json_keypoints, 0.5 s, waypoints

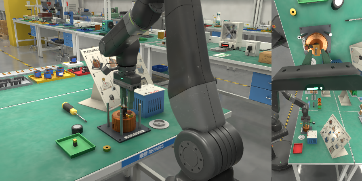R 355 -320 102, 0 0 -100, 81 -58 0, 31. Base. Camera 86 553 469, 25 -91 -32, -96 -26 1
{"arm": {"points": [355.2, -320.6, 222.1, 334.1, -305.6, 102.2, 375.8, -335.2, 102.1]}, "base": [0.0, 0.0, 0.000]}

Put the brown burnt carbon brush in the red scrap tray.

{"arm": {"points": [350.0, -317.0, 234.3, 335.2, -296.7, 114.2, 365.0, -338.3, 114.4]}, "base": [0.1, -0.1, 0.000]}
